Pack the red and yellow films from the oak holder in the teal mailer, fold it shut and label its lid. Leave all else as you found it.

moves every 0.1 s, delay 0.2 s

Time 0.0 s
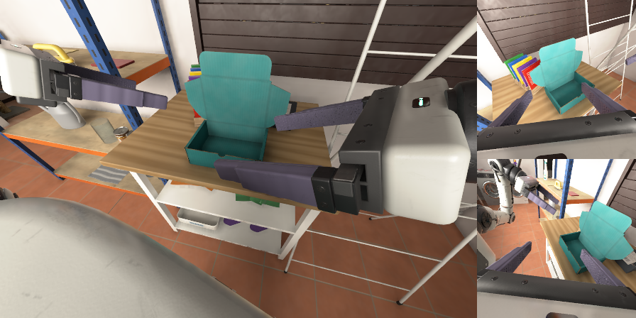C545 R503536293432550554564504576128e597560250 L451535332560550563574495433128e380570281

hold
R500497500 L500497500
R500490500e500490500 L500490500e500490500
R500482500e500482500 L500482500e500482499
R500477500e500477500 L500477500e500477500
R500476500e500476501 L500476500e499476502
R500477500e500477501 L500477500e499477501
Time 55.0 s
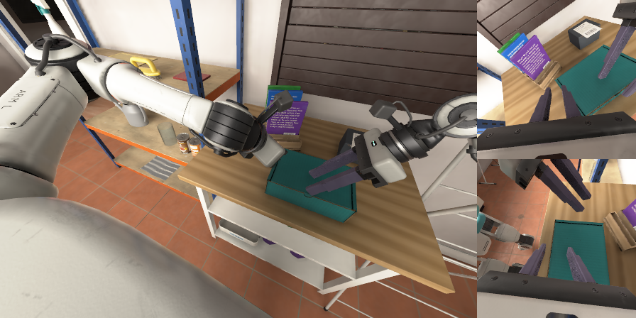C545 R547585312447583517544510589056e615545234 L528577338548568556558523422027e425522325

R530498520509505485500 L525500501496517501500e500498500
R530497520510505485500 L524501501496517500500e502499500
R530497520510505485500 L523501501496517500500e503501501
R530497519509505485500 L521500501496517500500
R531495520509505485500 L519501502496517500500
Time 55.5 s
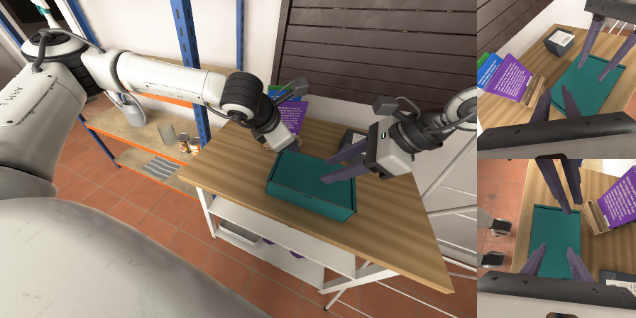C545 R562585322472590535550483585056e616539234 L541577339560573533530517406027e426520325

R531496519509505485500 L518501503497517500500
R531495519510505485500 L517501503497517499500
R531495519510505485500 L515501503496517498500
R530495519510505485500 L512502503496517498500
R530497518509505485500 L511502503496517498500
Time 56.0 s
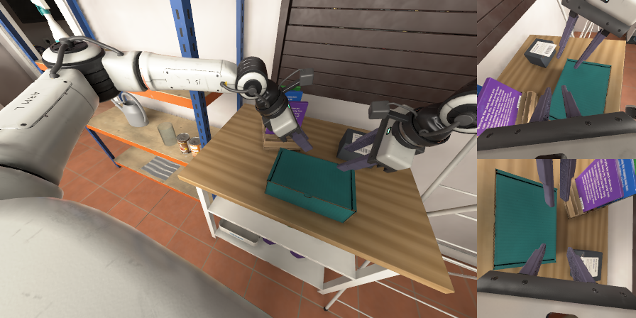C545 R579582332501586552549454574056e616536234 L551577340567574507500510400027e431525327

R531499517509504485500 L509502503496517498500
R531501516509504485500 L508501503496517497500
R530505514509505486500 L506501503496516497500
R527507512508505486500 L505502503496515497500
R521507509506503489500 L503502502497512497500
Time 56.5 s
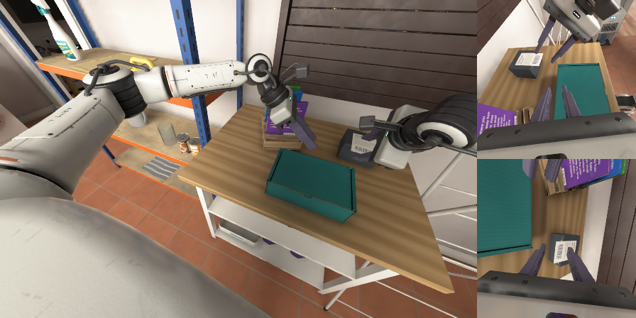C545 R596582341528572564539431561056e616537234 L555578342568570479469502405027e440535328

R514505506504502493500 L502501501498508498500
R507502502503501496500
hold
R500500500
hold
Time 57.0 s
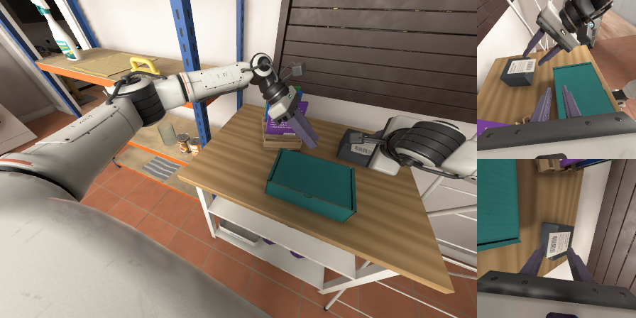C545 R603584344539563567531422554056e615540234 L557579342567567468457500410027e445538328

R501501501
R503505505
R505509509
R506511511
R506510510
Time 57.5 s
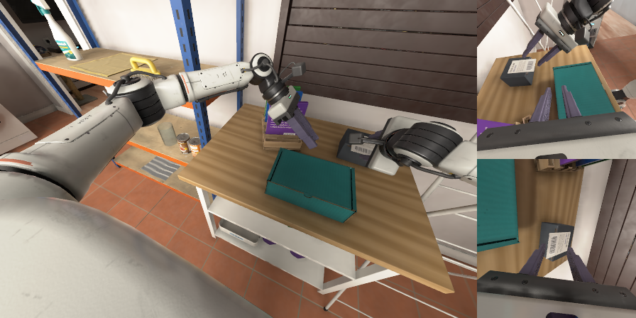C545 R604586346539563567532422554056e615541235 L557579343567567468457500410027e445538328

R503505506500500500500
hold
R500500500
R501500500500501500460
R501500500500501500460
R500500500500500500460
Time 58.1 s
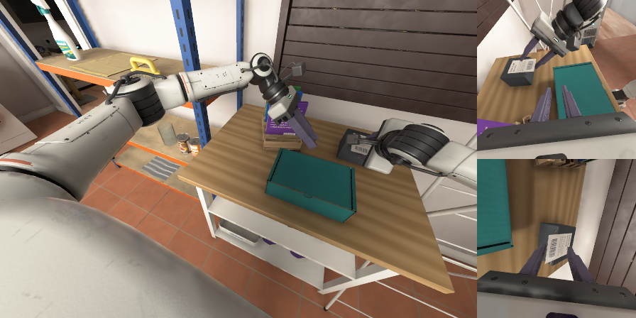C545 R606589349539563567532422554056e613542237 L556578343567567468457500410027e445538328

R500500500500500500460
R501500501500500500468
R500500500
hold
hold
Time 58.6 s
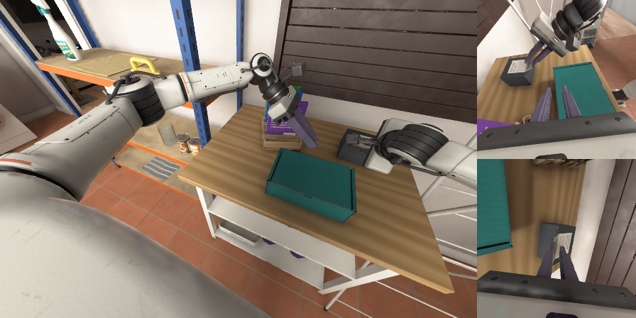C545 R606589349539563567532422554016e613542237 L556579343567567468457500410027e445538328

hold
hold
hold
hold
R500490501
R501479503e500485502
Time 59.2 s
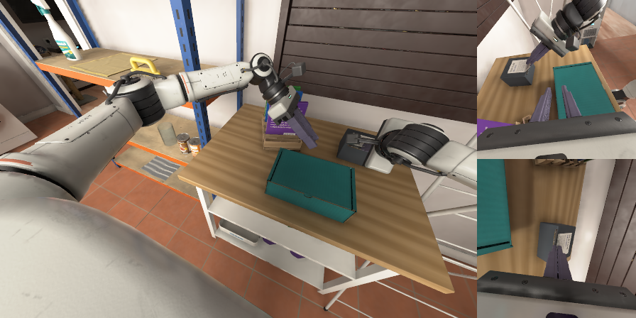C545 R606589349539563567532422554000e613542237 L557579343567567468457500410027e445538328

R502468505e500481502
R502465504
R498465500
R490467495500499499500
R476476483
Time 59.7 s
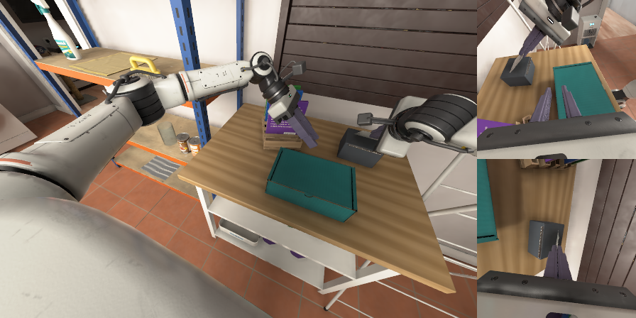C545 R606573350539563567532422554000e613533238 L556578343567567468457500410027e445538328

R465484472500499499500
R459490467500498500500
R458494465499498500500
R458498465
R456500465498498500500
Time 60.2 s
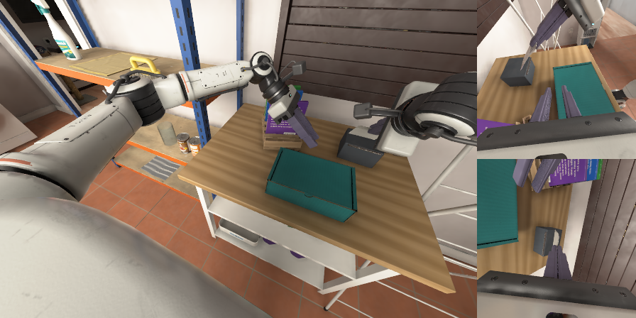C545 R588564336538563568529422556000e614528236 L557578343567567468457500410027e445538328

R456503466498498500500
R456506469499498500500
R454511481500498501500
R455515494500497501500
R465513505500498501500
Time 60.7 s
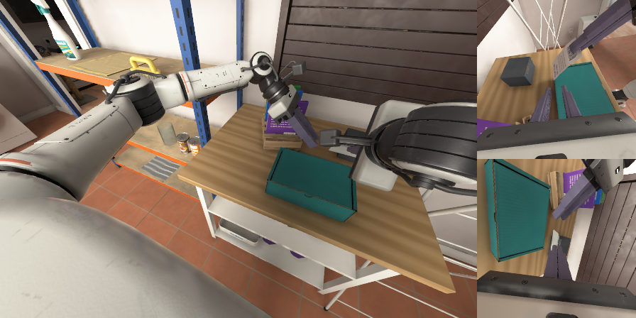C545 R564566320535563569527423557000e609528244 L557578343567567468457500410027e445538328

R477508510501499501500
R489504507
hold
hold
hold
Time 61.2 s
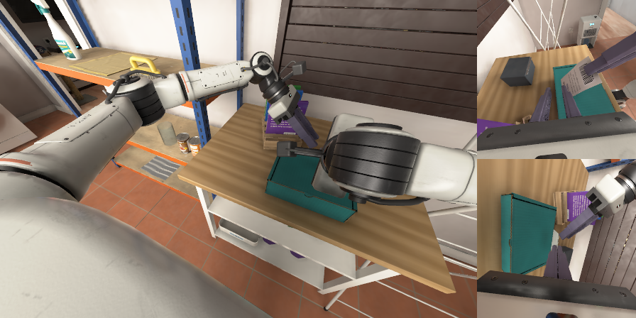C545 R553570323533563570526422557000e602529252 L557578342567567468457500410027e445538328

R500509500501500500500
R499517499502500500500
R497520494e499506501
R495520490e497498502 L499501499
R495520489501500499500e496497503 L498503493e495499500
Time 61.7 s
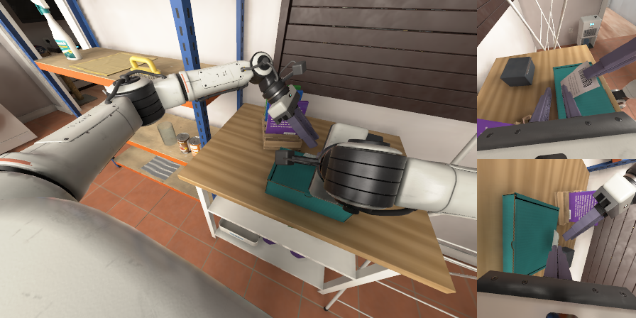C545 R552576322533562571526421556000e602532252 L556578343567567468457500410027e445538328

R495520490502500499500e496501504 L497507486e489499500
R496519492e496499504 L497512478
R497518494501500499500e494497505 L497516473
R498514496e496498504 L502517475
R499511497 L506518481
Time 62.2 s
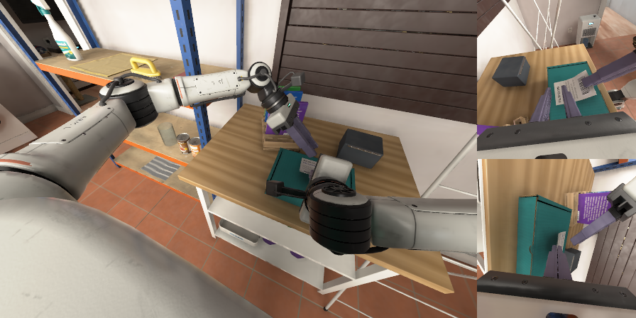C545 R550587317534559573525419554000e599532254 L555583334567567469457500409027e440539328

R500506499500500500500 L507515488
L504512493
L502508498
R500499500500500500510 L501507500
R500498500500500500509
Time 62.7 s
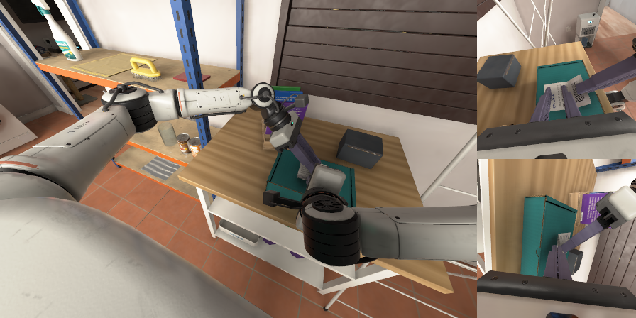C545 R550591316534559573525419553000e599533254 L558591328567567468457500410027e440543328

R500497500
R500497500
R499498498
R497495493e496492502
R494491488e495481503
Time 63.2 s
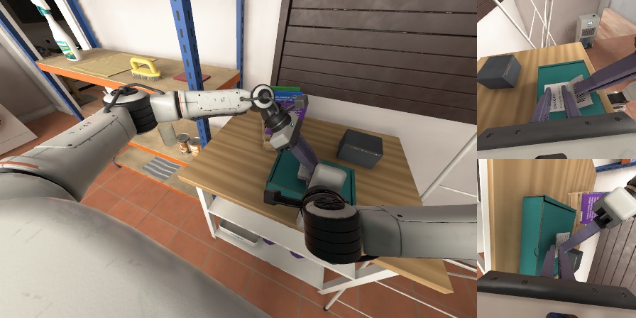C545 R550590316534559573525419554008e599533254 L558591328568566468458500409027e440543328

R493490487e491475504 L498505500
R496491491e494477502
R503497506e498486499
R509504519
R509511517
